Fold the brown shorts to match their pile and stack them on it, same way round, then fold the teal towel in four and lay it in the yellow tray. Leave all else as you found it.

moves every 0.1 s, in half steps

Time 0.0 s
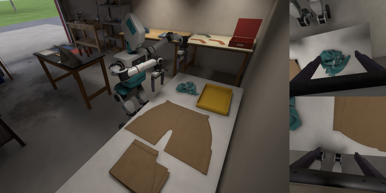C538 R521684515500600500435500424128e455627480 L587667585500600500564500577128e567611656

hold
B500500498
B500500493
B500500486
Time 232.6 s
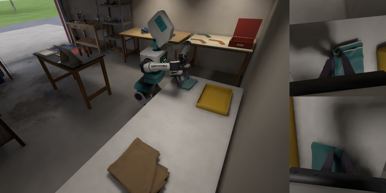C538 R585717565529593479427536558027e554629510 L614717601529593479573464442027e625645684

R511496492500500500490 L512496493500500500490
R510498493500500500490 L508498494500500500490
L503500498
L503500500500500500491
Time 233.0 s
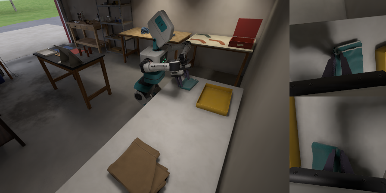C538 R587716564529593479427536558019e554629509 L615716600529593479573464442018e625645683

R500500500500500500491 L501502502500500500491
R500500500500500500491 L498504501500500500494
R500502500500500500493 L498504501500500500494
R500502500500500500493 L498504501501500502495
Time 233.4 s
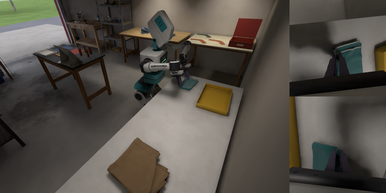C538 R587716564529593479427536558014e554629509 L616716600529593478573464442009e625645684

R500502500500500500493 L498504501501500502495
R500502500500500500493
R500502500500500500494
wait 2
R500494500501500502500 L500496500
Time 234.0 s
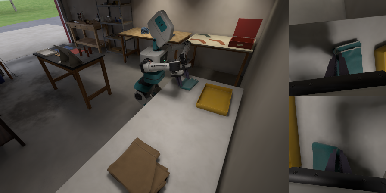C538 R587716564529593479427536558013e554629509 L616716600529593478573464442009e625645684

R502486499502500503500 L500488500501500502500
R505476496502500503500 L504476499502500503500
R508466494504500505500 L509466496504500505500
R510464493502500506500 L511464492504500505500
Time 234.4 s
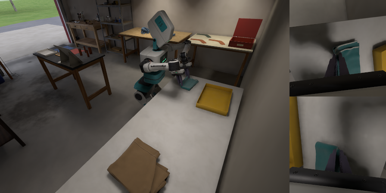C538 R588711563527594481426533559013e551627506 L616711600526595480574467441009e625643683

R511464492501500504500 L513466490502500503500
R512470493501500502500 L512470493
R511476492502500503500 L511476492501500502500
R510482493 L510482493
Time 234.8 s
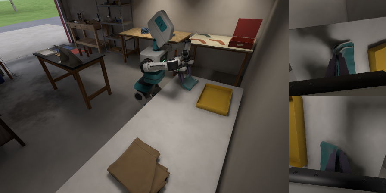C538 R590705562524595483425530559013e549624505 L619704598524595482575470441009e625639682

R506488495 L506488495
R503494498
hold
L500500500501500502500
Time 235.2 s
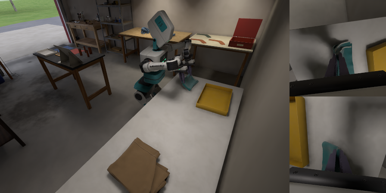C538 R591703561524596483425529559013e548624504 L620703597524595482575470441008e625639681

hold
hold
R505490496e497488500 L506488495
R510476493 L511476492
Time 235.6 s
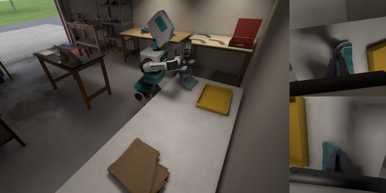C538 R592702561524596483425530559013e548623504 L620702597523596482575471441008e625638681

R519460486 L519460486
R527448479 L526448481
R531442474 L529444475
R531446471499500498500 L531446471499498496500
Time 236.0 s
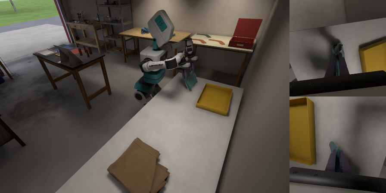C538 R597692556524596483425529559013e545619503 L625691593523596482575471441008e625634677

R533448467496498495500 L531448469498498494500e501472474
R531450461494498495500 L529448463495498494500e499472473
R530454457494498495500 L527454459494498495500e500478470
R531458451495498494500 L526460455492498493500
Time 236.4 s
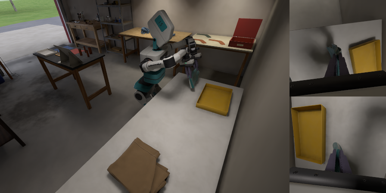C538 R603681548527594480425533557013e541616501 L631680585527594481575467443009e625628671

R533468447494498492500 L529468448494498492500
R535476443493498490500 L531476444494498492500
R535484441491498492500 L532484443493496490500
R536488438491498492500 L534488442490496490500
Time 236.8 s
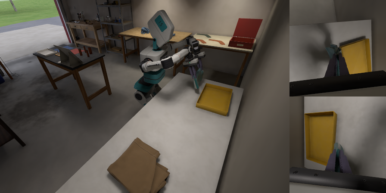C538 R611675536532592476426540554013e537616498 L638675573532592477574461445009e625626661

R534490439494496492500 L533490440491498492500
R534492439494498492500 L531492441493498490500
R536494438491498492500 L530492440493498490500
R536494438491498492500e486504488 L531492441491498492500
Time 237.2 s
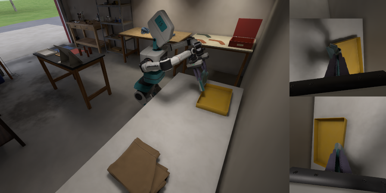C538 R618673522537589472427546551013e534618494 L644673560537589473573454449008e625626651

R534494439493498490500e486504488 L533494440491498492500
R535494441493496490500e489508488 L533494440490498490500
R537496439493496490500e493510490 L534496442490498490500
R540498440493498490500 L535498443493496490500
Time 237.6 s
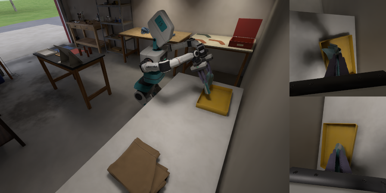C538 R625672508543585469429553547013e531619492 L651672546542585469571448453008e623626642

R540500440493500490500 L537500442493498490500
R538500441493500490500 L538500441492500489500
R539504443493498490500 L539502443490498490500
R539506443493498490500 L538506444490498490500
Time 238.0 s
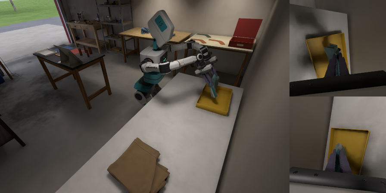C538 R634673495548581465432559544013e532623491 L659672534548581465568441456008e620628631

R542508443493500490500 L539510445492500489500
R545512446492500489500 L543512447492500489500
R548516454492498489500 L547516452493498490500
R548522461493498490500 L549522458493498490500
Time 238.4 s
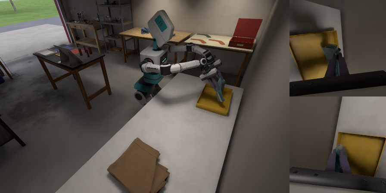C538 R643676483553576462436565540013e535627491 L668675522552576462565435460008e616633621

R541526469494500492500 L543526467493500490500
R533530477495500494500 L533528477
R522524486 L521524484496500495500
R514516492498500497500 L514516489
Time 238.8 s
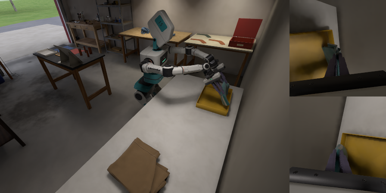C538 R650682478556573459438569538013e539631493 L675681516555573460562431462008e613638615

R506508495 L506508495
hold
hold
hold
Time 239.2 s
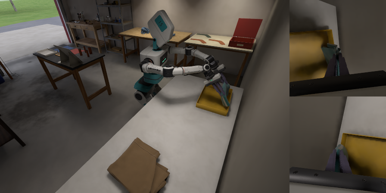C538 R651683477556572459439569538013e539632493 L676682516556572459562431462008e613639614

hold
hold
R500496500
hold
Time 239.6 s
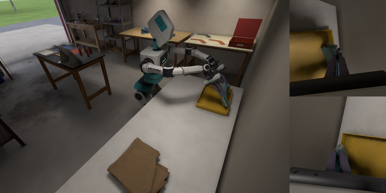C538 R651683477556572459439569538013e539632493 L676682516556572459562431462008e613639614

L502500499
hold
L500500500499500498500
hold
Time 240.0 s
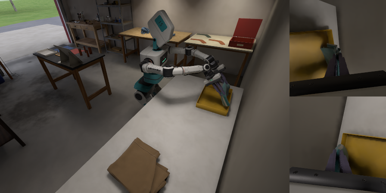C538 R651682477556572459439569538013e539632493 L676682516556572459562431462008e613639614

hold
hold
hold
hold
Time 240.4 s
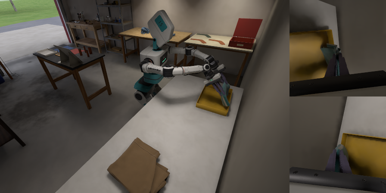C538 R651682477556572459439569538013e539632493 L676682516556572459561431462008e613639614

hold
hold
hold
hold
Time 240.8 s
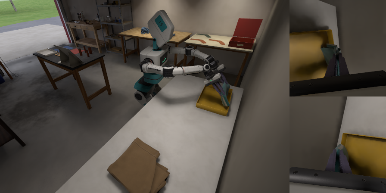C538 R651682477556572459439569538013e539632493 L676682516556572459561431462008e613639614

hold
hold
hold
hold
hold
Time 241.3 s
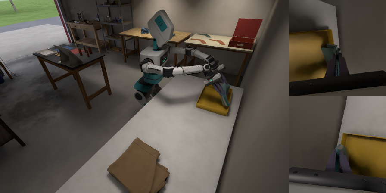C538 R651682477556572459439569538013e539632493 L676682516556572459561431462008e613639614

R503492498501500502500 L505492496498500497500
R508484494502500503500 L510486493496500495500
R517482490504500505500 L517482490494500492500
R525486483505500506500 L525484483490498487500
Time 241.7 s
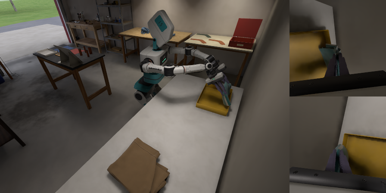C538 R654679475553575461436566540013e542631495 L679679514559568457559427464008e612638613

R530494480504500509500 L530494480489500486500
R528502481504500509500 L527504479490500487500
R511520494506500508500 L511520492496500495500
R491534504505500506500 L492534503502500503500
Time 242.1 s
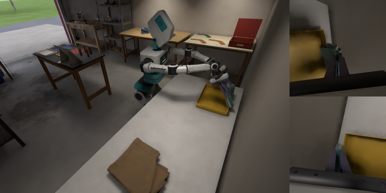C538 R658682473548580465432560542013e550633503 L682682511562564454555423467008e611641611

R478536511 L481536512505500506500
R473534518502500503500 L476532518506500508500
R473532521 L473530521507500510500
R473532521502500503500 L473532521507500512500
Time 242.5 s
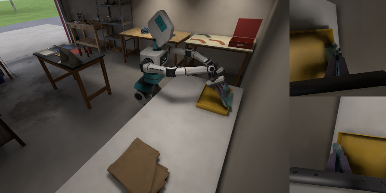C538 R652689477547581466431558543013e546635498 L677689515558569458559428464008e614643614

R472532519502500503500 L472532519506500511500
R472532519502500503500 L472532519507500510500
R473532518502500503500 L473534521508500511500e505496504
R473532518502500503500e486500488 L473534518508500511500e504498505
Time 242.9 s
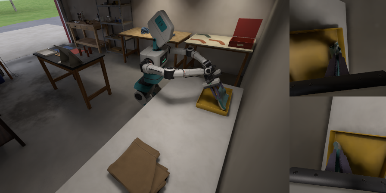C538 R646697481545583467430556544013e542637494 L671697519553575461564435460008e616643618

R473534518504500505500 L474532519507500510500
R475532517504500505500 L474534519506500511500
R475536517504500505500 L475536517506500511500
R476536515504500505500 L475534517508500511500
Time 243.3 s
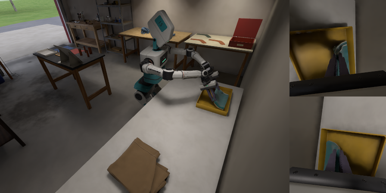C538 R641704485543585469428553545013e539637491 L666704523548581465569441457008e618645620

R479532516504500505500 L476532515507500510500
R482526513504500505500 L482528513506500508500
R487520510 L487520510505500506500
R492514506 L491512504504500505500
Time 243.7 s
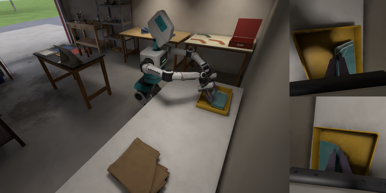C538 R637709487541586470427550546013e538639490 L662709526544584468571446455008e618647621

L495506504
R498500501 L498502501
L500500500501500502500
hold
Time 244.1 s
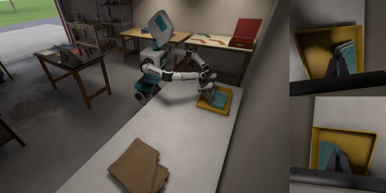C538 R637710487541586471427550546013e537640490 L662710526543585469572447455008e618647620

R500500500
hold
R500502500500500503500
R498506501501500504500 L497506502502500506500
R495512504505500506500 L495512504504500509500
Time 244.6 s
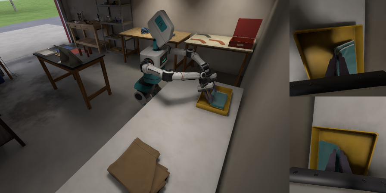C538 R637710488539587471426549546013e538640491 L662710526542585469572448454008e618647620

R494512502507500510500 L495514504506500508500
R496510501507500510500 L497510502505500506500
R498504501505500506500 L498504501504500505500
hold
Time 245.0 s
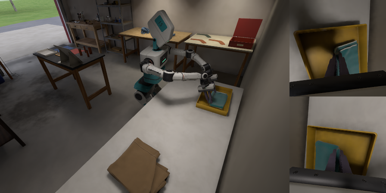C538 R636712488534591475424542549013e540641492 L661712526538588472574453453008e616648618

R500500500
hold
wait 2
R500500500501500502540 L498500501501500502540
R498500501502500503540 L497502502502500503540
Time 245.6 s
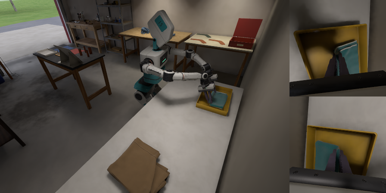C538 R636712488534591475423542549013e540641492 L661712526538588472575453453008e616648617

R492502506504500505540 L492502506506500508540
R486504511505500506540 L486504511507498512540
R480504513506500508540 L480504513507500512532
R478504514504500509500 L476506515508500511500
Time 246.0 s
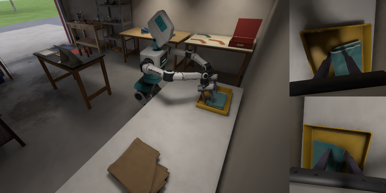C538 R633713490530593479422537550053e540641492 L658713528531592476578461451048e615648616

R484504512503500508500 L481506512506500508500
R490502507504500505500 L489502506504500505500
R495502504 L496502505
L498500501
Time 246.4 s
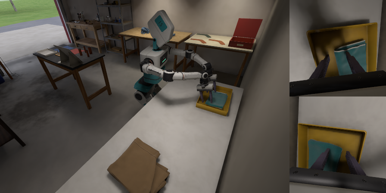C538 R631713492526595481420532551062e540641492 L656714530528594480579466450062e615648616

hold
R500500500
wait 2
R498484501 L500484500
R497466502 L498466501
